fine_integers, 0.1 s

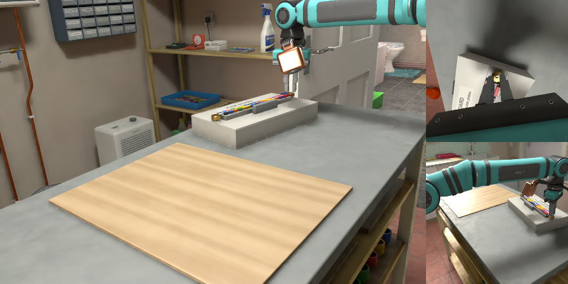R 892 -93 92, 1 0 -100, -91 -41 -1, 13. Base. Camera 236 954 377, 65 -67 -35, -73 -68 -6
89200,-9309,9191,-26288,17078,-86,1300,0,0,0

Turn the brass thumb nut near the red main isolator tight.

89208,-9310,9252,-30044,9190,-74,1300,20,4,2
